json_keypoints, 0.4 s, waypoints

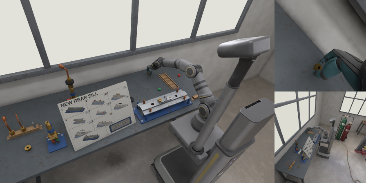R 681 49 41, 1 -1 -100, 100 -1 1, 10, tips 13 24 104, 13 55 105, 6 37 54. Base. Camera -334 790 960, 63 -39 -67, -48 -88 7
{"arm": {"points": [679.7, 49.6, 161.1, 665.7, 49.0, 41.0, 695.6, 48.8, 41.3], "thumb": [12.8, 23.6, 104.5], "index": [12.9, 55.2, 105.0], "middle": [5.5, 37.0, 54.2]}, "base": [0.0, 0.0, 0.000]}

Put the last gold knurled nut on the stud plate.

{"arm": {"points": [630.8, 48.8, 225.6, 620.8, 49.4, 105.6, 640.8, 49.2, 105.6], "thumb": [14.0, 36.5, 100.5], "index": [14.8, 42.5, 101.2], "middle": [5.5, 37.8, 52.9]}, "base": [0.1, 0.0, 0.000]}
